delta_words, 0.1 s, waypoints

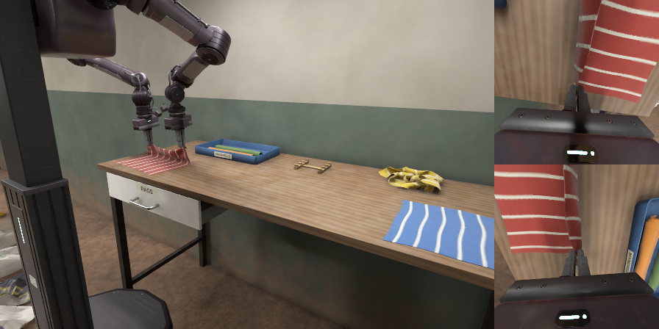R -276 263 1193, 5 100 7, 56 -9 83, 4. L -454 288 1324, 5 100 8, -55 9 -83, 2. Base. Camera 1202, 0 28 96, 100 0 0

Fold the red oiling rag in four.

R left 12 up 12 near 16 tipaway 0 close 4 L left 10 up 8 near 11 tipaway 0 close 2 B500500500
